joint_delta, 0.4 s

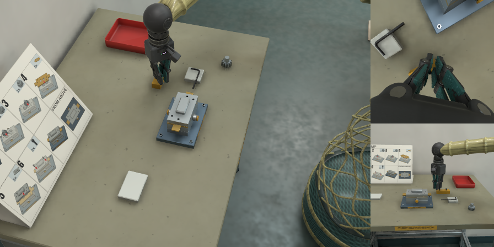R joints 111 20 62 70 116 80 -72, 916 -84 63, 0 -1 -100, 91 41 -1, 9. Torso joints 505. Camera 931 1039 1132, -5 -65 -76, -100 8 0

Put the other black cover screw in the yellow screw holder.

R495499501492500497493491
